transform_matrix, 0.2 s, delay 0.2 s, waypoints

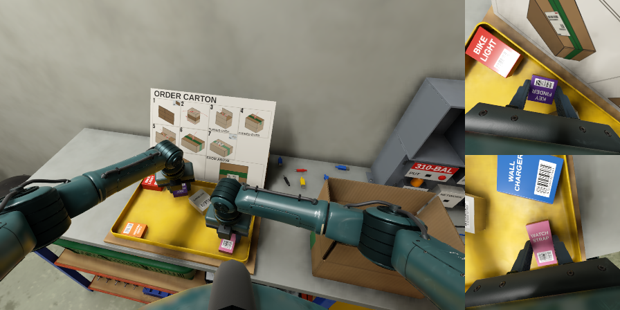R 422 7 35, 5 -2 -100, -26 -96 1, 39. L 592 177 36, 23 4 -97, 21 -98 0, 47. Base. Head 0 44. Camera 111 0 656, 72 0 -70, 0 -100 0
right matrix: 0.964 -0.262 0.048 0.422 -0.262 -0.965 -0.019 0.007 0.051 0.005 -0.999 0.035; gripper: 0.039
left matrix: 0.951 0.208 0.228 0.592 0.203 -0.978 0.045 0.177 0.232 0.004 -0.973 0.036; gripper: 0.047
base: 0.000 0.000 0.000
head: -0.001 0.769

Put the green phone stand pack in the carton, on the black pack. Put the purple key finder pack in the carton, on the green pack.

right matrix: 0.964 -0.263 0.048 0.423 -0.262 -0.965 -0.018 0.001 0.051 0.005 -0.999 0.108; gripper: 0.001
left matrix: 0.950 0.217 0.223 0.589 0.212 -0.976 0.045 0.172 0.227 0.005 -0.974 0.115; gripper: 0.037
base: 0.000 0.001 0.000
head: 0.012 0.766
